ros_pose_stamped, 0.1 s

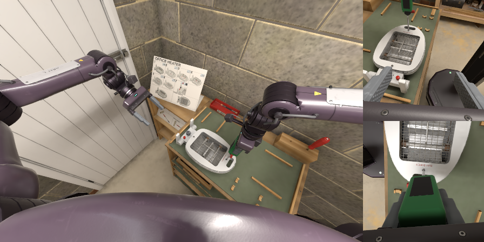R 376 -214 236, 0 0 -100, 91 -42 0, 42. L 463 156 309, -35 -74 -57, -91 42 0, 91. Base. Head 5 54. Camera 130 6 741, 58 5 -81, 9 -100 0
right_pose: {position: {x: 0.3757, y: -0.2137, z: 0.2360}, orientation: {x: -0.843, y: -0.538, z: -0.003, w: 0.001}}
right_gripper: {position: 0.0418}
left_pose: {position: {x: 0.4627, y: 0.1556, z: 0.3095}, orientation: {x: 0.476, y: -0.749, z: 0.249, w: 0.389}}
left_gripper: {position: 0.0911}
base: {forward: 0.0000, left: 0.0000, turn_left: 0.000}
head: {pan: 0.086, tilt: 0.942}

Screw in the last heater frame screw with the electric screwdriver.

right_pose: {position: {x: 0.3750, y: -0.2134, z: 0.2313}, orientation: {x: -0.843, y: -0.538, z: -0.003, w: 0.001}}
right_gripper: {position: 0.0322}
left_pose: {position: {x: 0.4617, y: 0.1560, z: 0.3098}, orientation: {x: 0.476, y: -0.749, z: 0.249, w: 0.389}}
base: {forward: -0.0001, left: 0.0000, turn_left: 0.000}
